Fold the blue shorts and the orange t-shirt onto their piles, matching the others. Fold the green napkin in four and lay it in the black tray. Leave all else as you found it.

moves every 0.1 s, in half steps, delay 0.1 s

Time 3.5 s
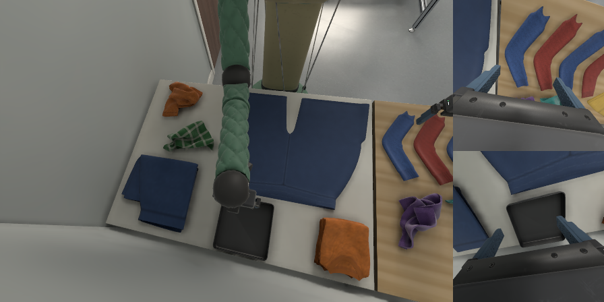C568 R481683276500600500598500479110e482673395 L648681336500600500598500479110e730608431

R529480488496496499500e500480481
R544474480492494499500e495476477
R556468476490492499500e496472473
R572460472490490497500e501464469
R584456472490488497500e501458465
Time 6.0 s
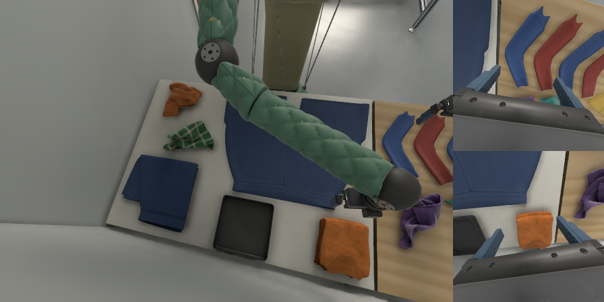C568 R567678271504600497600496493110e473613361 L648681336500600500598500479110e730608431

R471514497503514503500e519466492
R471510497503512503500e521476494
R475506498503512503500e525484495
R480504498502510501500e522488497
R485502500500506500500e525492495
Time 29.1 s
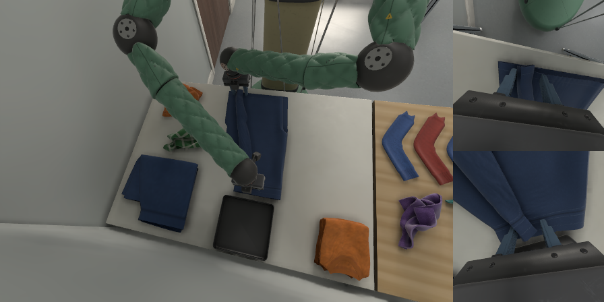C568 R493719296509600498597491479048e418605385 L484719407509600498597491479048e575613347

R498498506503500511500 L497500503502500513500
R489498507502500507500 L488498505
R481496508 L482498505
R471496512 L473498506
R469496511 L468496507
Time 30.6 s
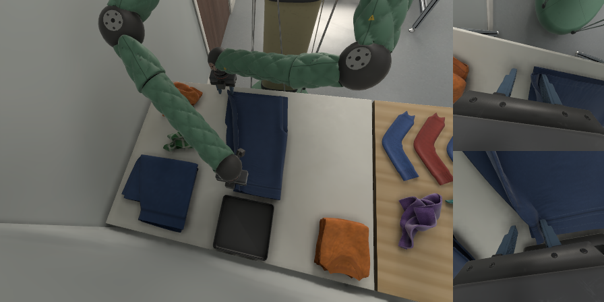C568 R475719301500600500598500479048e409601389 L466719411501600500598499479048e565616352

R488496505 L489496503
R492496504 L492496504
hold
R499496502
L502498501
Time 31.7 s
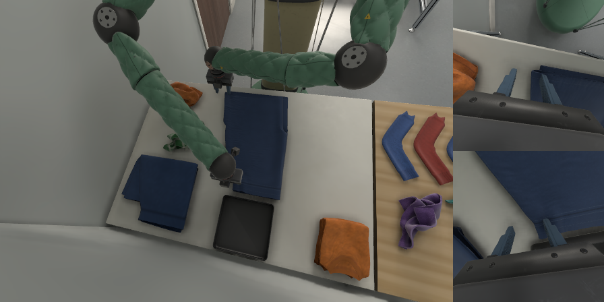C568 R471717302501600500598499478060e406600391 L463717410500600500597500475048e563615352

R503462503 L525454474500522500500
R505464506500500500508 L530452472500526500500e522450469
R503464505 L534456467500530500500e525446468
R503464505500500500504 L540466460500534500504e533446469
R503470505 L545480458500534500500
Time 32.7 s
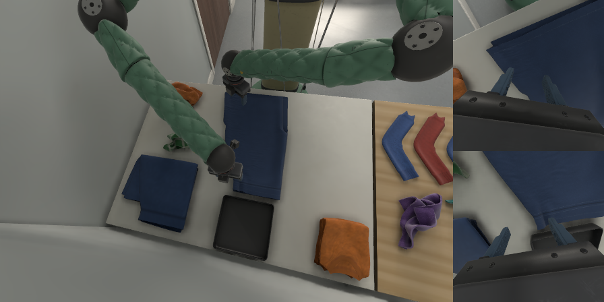C568 R471705303500600500598500478080e401592392 L483705389500600500569500427060e580592338

L564498445500534500500
L566498443498536499503e551456485
L566496445498536499500
L564496445500534500504
L563498447501534498500
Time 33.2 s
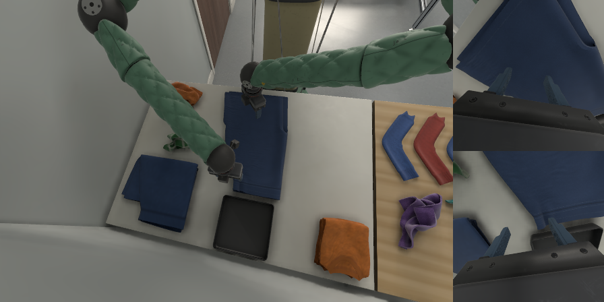C568 R471705303500600500598500478080e401592392 L499705374500600500542500409071e594581333

L564498445500536500504e556480497
L560498450500534500500e567494500
L560498450500534500504e580514507
L554498456500534500500e565508506
L548498461498534499500e553506506
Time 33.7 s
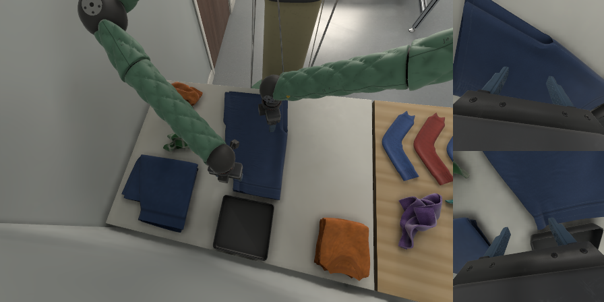C568 R471705303500600500598500478080e400592392 L515705359500600501512501401079e612576333

L541504465498532499500e540506506
L534512471500528500500e537520510
L526522479500524500500e532536512
L521532486500520500500e520538510
L515530492500514500500e503524505
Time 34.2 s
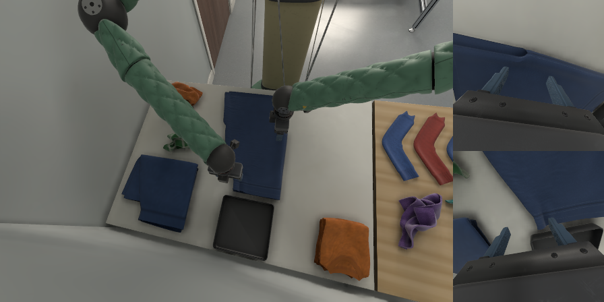C568 R471705303500600500598500478080e400592392 L524709351500600500485500401079e625579335

L511520493500510500500e495516503
L504510499498506499500
hold
hold
hold
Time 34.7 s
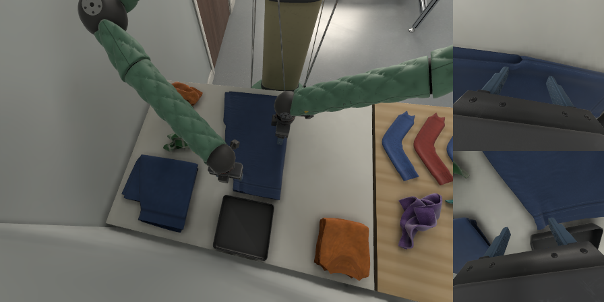C568 R471705303500600500598500478080e400592392 L525713350500600500479500402079e625583335

hold
hold
R499498502
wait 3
Re516524497
R503496503e512546510
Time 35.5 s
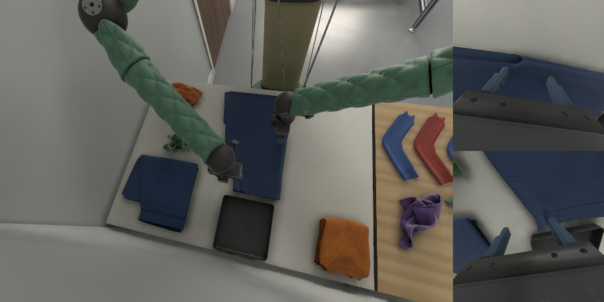C568 R471705303500600500598500478080e400592392 L525713350500600500479500402079e625583335

R503498503e512570521
Re515580526
Re517576526
Re521574526
Re526574525
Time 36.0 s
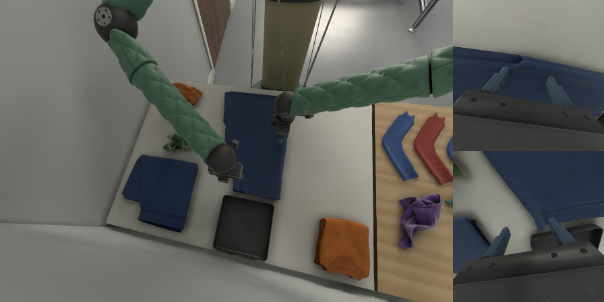C568 R471705303500600500598500478080e400607400 L525713350500600500479500402079e625582335

Re528574524
Re533572521
Re537570522
Re541568522
Re546568521
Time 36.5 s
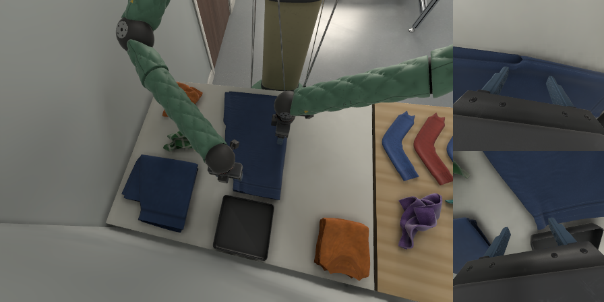C568 R471705303500600500598500478080e404624408 L525713350500600500479500402079e625582335

Re548566520
Re551564516
Re556560516
Re558558514
Re563556514
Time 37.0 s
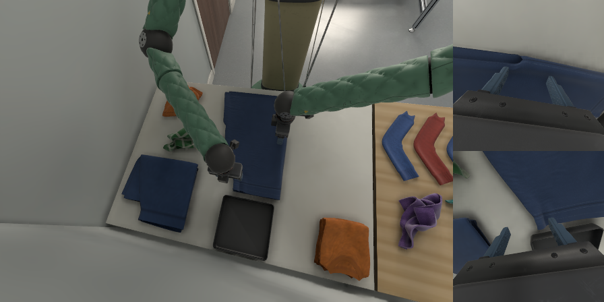C568 R471705303500600500598500478080e414642416 L525713350500600500479500402079e625583335

Re565554512
Re568548509
Re571546508
Re572542506
Re553526498
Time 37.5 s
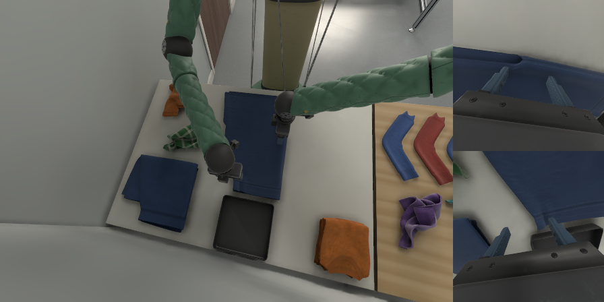C568 R471705303501600500598499479080e429656423 L525713350500600500479500402079e625583335

hold
R499496502
hold
hold
R500496506500504500500 L499498502
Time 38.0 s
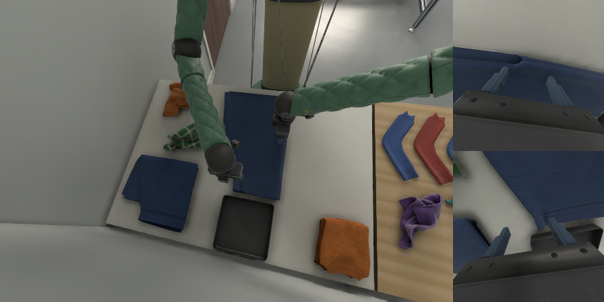C568 R471705303500600500598500478080e434660425 L525713350500600500479500402079e625583335

R500496513500508500500 L497500501
R500498521500514500500 L497504503
R498498525500518500500 L495506503
R500498534500524500500 L495506503
R500498540500530500500 L493506502
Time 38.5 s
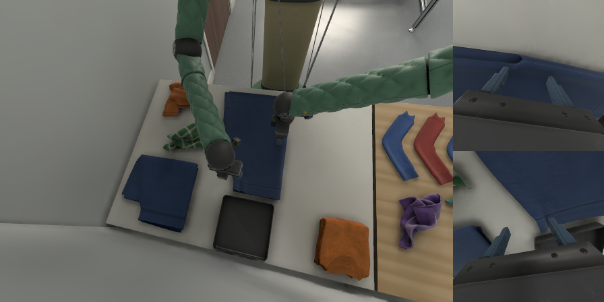C568 R471705306500600500595500470080e434662428 L525714350500600500479500402079e624584335

R501498544500534500500 L493506502
R501498549500538500500 L495506503
R501498549500538500500 L495506503
R501500551500538500500 L495506503
R501500549500538500500 L496504501
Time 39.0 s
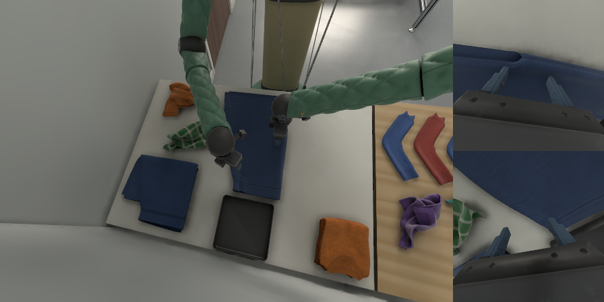C568 R471705317500600500583500444080e437669439 L523716350500600500479500402079e622585336

R501500551502540501500 L497502501
R503500551502540501500 L499500502
R503500549500540500500
R505500550500538500500
R504500552499538502500
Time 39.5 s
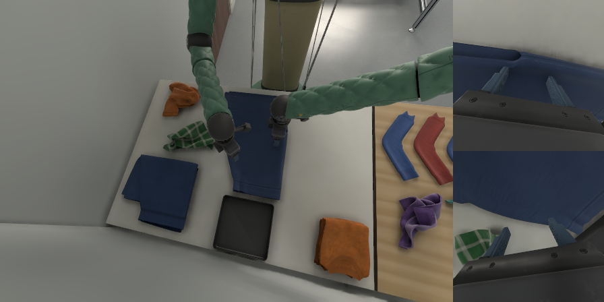C568 R472706329500600500558500419080e443676452 L522718349500600500479500402079e622586336

R503502549499538502500
R505502550500540500500
R504502552500540500500
R505506556502540501500
R505510556502538501500
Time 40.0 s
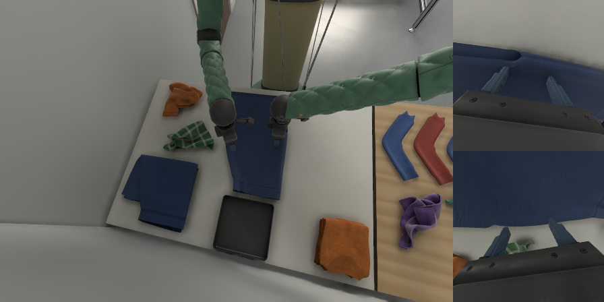C568 R473707344500600500522500402080e452682465 L522718349500600500479500402079e622586336

R504510554500538500500e533514542
R506512548500538500500
R506514540500538500500
R505518529499528502500
R503520522499516502500
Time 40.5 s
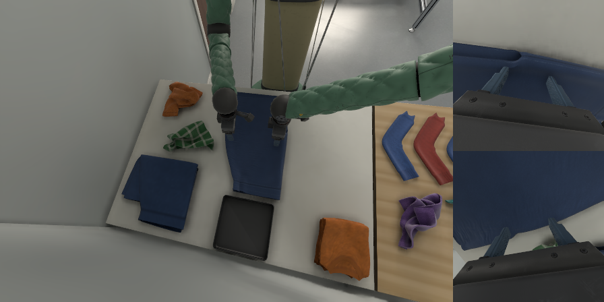C568 R474710355501600500490500401080e463687479 L522717350500600500479500402079e622586336

R500522513500506500500
R501524509
R500520506
R501514504
R499512502 L499502502
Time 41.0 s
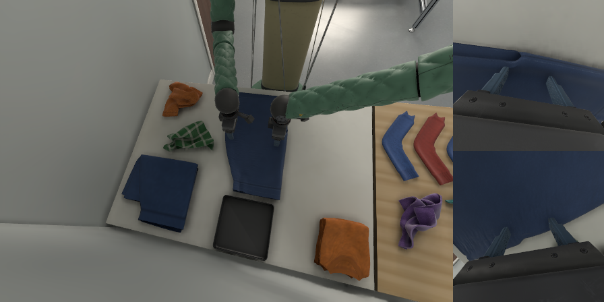C568 R475716360500600500479500402080e466687483 L522718349500600500479500402079e621586336

R501510503 L501506503
R501510503 L501512503
R499512502 L499512502
R499512502 L499512502
R499510502 L499510502
